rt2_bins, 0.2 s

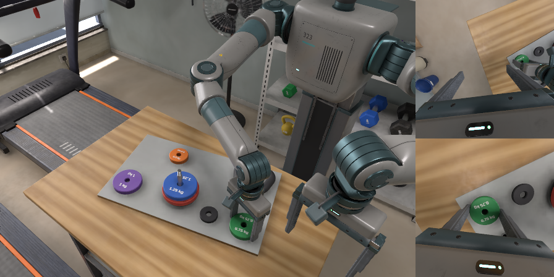R 630 132 879, 0 0 -100, -16 -99 0, 86. L 687 356 1117, 0 0 -100, 0 -100 0, 128. Base. Camera 1069 415 1698, -52 -52 -67, -72 70 1

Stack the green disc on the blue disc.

0 128 128 147 128 128 128 104 128 128 128 128 128 128 0 128 128 128
